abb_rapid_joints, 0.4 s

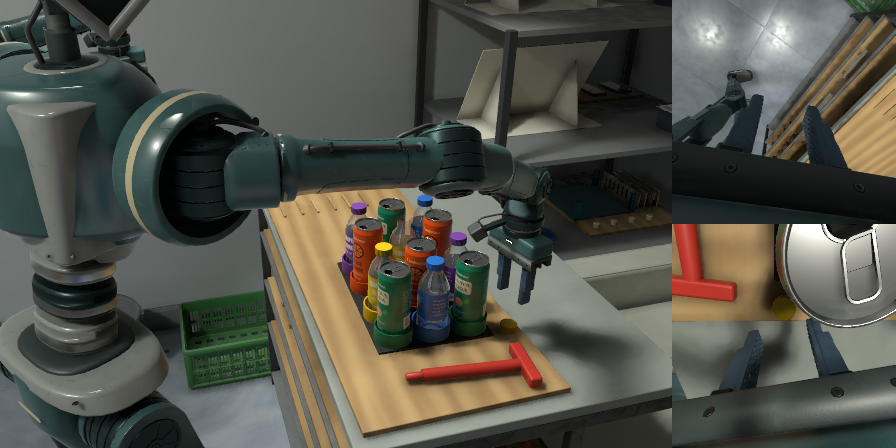R joints 87 37 -123 48 -67 63 27, 578 -391 100, 0 0 -100, 36 93 0, 44. L joints 112 87 -97 112 -83 103 -78, 356 430 335, 0 0 -100, 97 -24 0, 41. Torso joints 467. Base. Camera -385 -810 763, 67 58 -46, 65 -76 -2
T_ROB_R: MoveAbsJ [86.9,37.0,-123.1,48.0,-66.6,63.0,27.2], vmax, fine, tool0;
T_ROB_R: g_MoveTo 44.4;
T_ROB_L: MoveAbsJ [111.6,86.9,-97.0,111.9,-83.5,103.1,-78.2], vmax, fine, tool0;
T_ROB_L: g_MoveTo 41.1;
Set_torso [467.3];
Set_base [0.0,0.0,0.0];

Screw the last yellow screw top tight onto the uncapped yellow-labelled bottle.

T_ROB_R: MoveAbsJ [76.8,31.3,-120.4,35.6,-64.4,59.8,21.5], vmax, fine, tool0;
